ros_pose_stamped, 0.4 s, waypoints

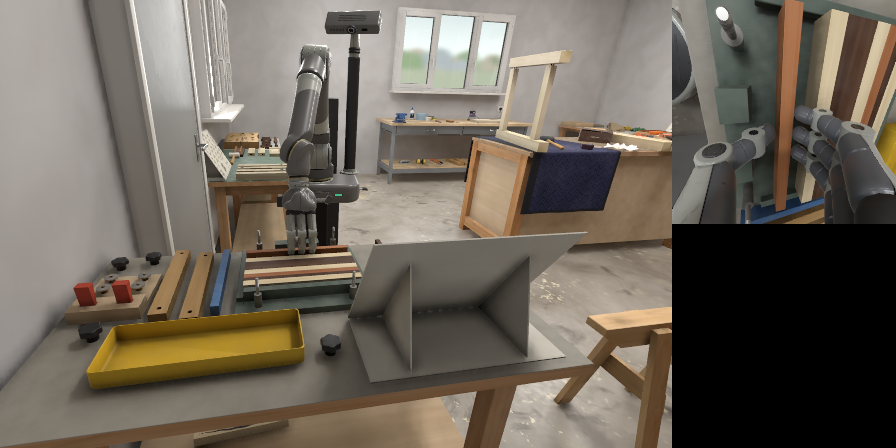R 602 -46 898, 28 4 -96, 95 13 29, 22, tips 0 -24 175, 30 21 178, 0 21 178, -30 21 178. Base. Camera 1546 -4 1353, -93 6 -37, 5 100 3
pose: {position: {x: 0.6021, y: -0.0461, z: 0.8977}, orientation: {x: 0.652, y: 0.745, z: 0.109, w: 0.095}}
gripper: {position: 0.0219}
thumb: {thumb_x: 0.0000, thumb_y: -0.0238, thumb_z: 0.1752}
index: {index_x: 0.0303, index_y: 0.0213, index_z: 0.1776}
middle: {middle_x: 0.0000, middle_y: 0.0214, middle_z: 0.1779}
ring: {ring_x: -0.0303, ring_y: 0.0215, ring_z: 0.1775}
base: {forward: 0.0000, left: 0.0000, turn_left: 0.000}

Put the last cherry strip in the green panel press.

pose: {position: {x: 0.6011, y: -0.0531, z: 0.8996}, orientation: {x: 0.639, y: 0.729, z: 0.184, w: 0.162}}
gripper: {position: 0.0432}
thumb: {thumb_x: 0.0000, thumb_y: -0.0342, thumb_z: 0.1751}
index: {index_x: 0.0303, index_y: 0.0320, index_z: 0.1775}
middle: {middle_x: 0.0000, middle_y: 0.0320, middle_z: 0.1778}
ring: {ring_x: -0.0303, ring_y: 0.0318, ring_z: 0.1775}
base: {forward: -0.0002, left: 0.0000, turn_left: 0.000}
